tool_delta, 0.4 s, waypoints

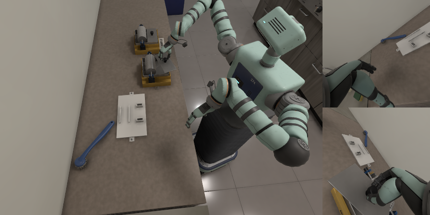R 17 768 862, 0 100 0, -93 0 -37, 19, tips 13 22 104, 18 53 105, 3 53 105. L 153 692 377, 0 100 -1, 86 0 51, 81, tips 13 10 103, 18 -89 104, 3 -89 105. Base. Camera 950, -1 84 54, 100 1 0

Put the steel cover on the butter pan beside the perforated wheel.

R457485524500500532485t500512497i500493498m500495498 L500500500 B500500500
